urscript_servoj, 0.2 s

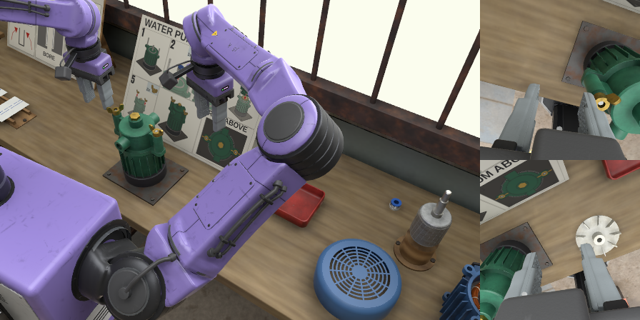R joints 135 31 60 99 96 99 -134, 477 -113 230, 1 0 -100, -36 -93 0, 44. L joints 144 42 49 114 -28 -92 81, 439 169 199, 1 0 -100, 0 -100 0, 44. Torso joints 675. Base. Camera -149 -490 863, 62 30 -72, 46 -89 2
servoj([2.3575, 0.5462, 1.0504, 1.7332, 1.6729, 1.7285, -2.3323]) # right
rq_move(135) # right
servoj([2.5089, 0.7257, 0.8625, 1.9833, -0.4848, -1.6003, 1.4191]) # left
rq_move(136) # left
set_torso([0.675])
set_base([0.000, 0.000, 0.0000])

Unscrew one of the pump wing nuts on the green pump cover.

servoj([2.3563, 0.5480, 1.0489, 1.7336, 1.6719, 1.7268, -2.3332]) # right
servoj([2.5377, 0.6976, 0.8849, 2.0564, -0.4647, -1.5699, 1.4843]) # left
set_base([0.000, 0.000, 0.0002])
